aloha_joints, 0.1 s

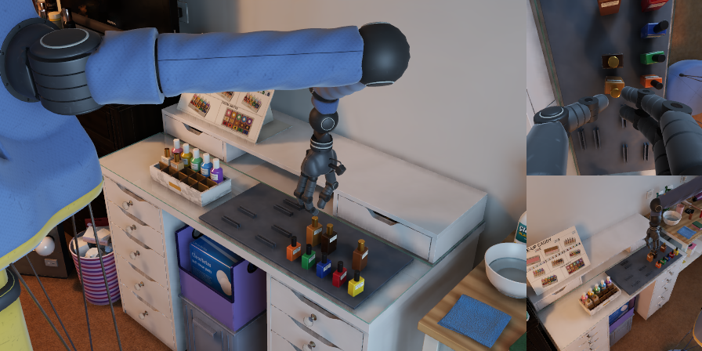R joints 95 54 -124 102 -62 -1 -27, 685 -424 146, -5 2 -100, -95 30 5, 16, tips 0 -20 176, 15 19 178, -15 19 178. Torso joints 839. Base. Camera -639 -1132 1136, 71 48 -51, 55 -83 -1
[1.660, 0.948, -2.162, 1.779, -1.075, -0.010, -0.467, 0.11, 0.000, -0.020, 0.176, 0.015, 0.019, 0.178, -0.015, 0.019, 0.178, 0.839, 0.000, 0.000, 0.000]

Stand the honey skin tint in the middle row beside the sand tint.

[1.653, 0.946, -2.162, 1.774, -1.070, -0.012, -0.470, 0.11, 0.000, -0.021, 0.176, 0.015, 0.019, 0.178, -0.015, 0.019, 0.178, 0.839, 0.000, 0.000, 0.000]
